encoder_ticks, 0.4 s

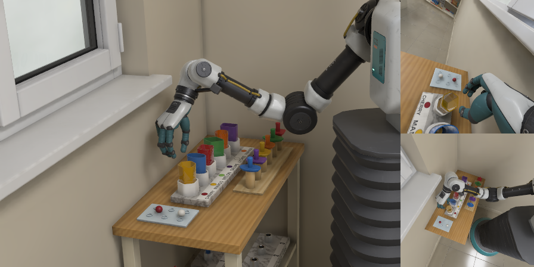R joints 31 16 92 41 -93 -32, 549 -250 144, -3 3 -100, 75 66 -1, 30, tips 15 24 124, 23 69 126, 6 69 125, -10 40 66, -21 39 60. Torso joints 393. Base. Camera 576 1447 809, -5 -94 -34, -100 7 -5
2400,2228,3095,2510,984,1685,30,15,24,124,23,69,126,6,69,125,-10,40,66,-21,39,60,393,0,0,2048

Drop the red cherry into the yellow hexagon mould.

2457,2044,2963,2277,1088,1699,30,15,25,124,23,69,126,6,68,125,-10,40,66,-21,39,60,393,0,0,2048
